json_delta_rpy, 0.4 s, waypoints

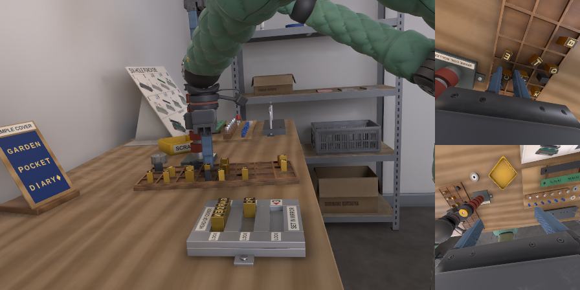R 766 -233 329, 0 0 -100, 0 -100 0, 110. L 725 41 31, 0 0 -100, -6 100 0, 24. Camera 610 861 234, 11 -97 -20, -99 -10 -7

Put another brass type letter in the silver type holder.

{"right": {"position": {"x": 0.3, "y": 0.3, "z": -0.1}, "rotation": {"roll": -0.1, "pitch": 0.0, "yaw": 0.0}}, "left": {"position": {"x": 0.6, "y": -0.4, "z": -0.2}, "grip": 0.00}}
